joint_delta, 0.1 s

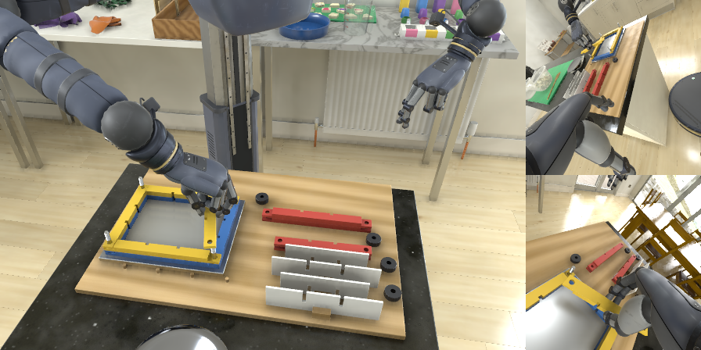R joints 25 83 -50 109 -73 42 126, 403 -341 109, -2 1 -100, 48 88 0, 14, tips 14 31 124, 23 60 125, 6 61 125, -10 42 56, -20 38 54. L joints 57 58 -70 107 101 -63 -55, 440 180 147, 0 0 -100, 5 100 0, 96, tips 15 12 123, 24 -105 124, 6 -106 125, -10 -40 67, -21 -39 60. Torso joints 875. Base. Camera 930 -574 635, -65 43 -62, 56 83 -2

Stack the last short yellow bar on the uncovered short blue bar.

R478515470571339382747486t503526490i498486495m500487494r499500500l501500500 L500499500500499500501500t500500500i500500500m500500500r500500500l500500500 B500500500
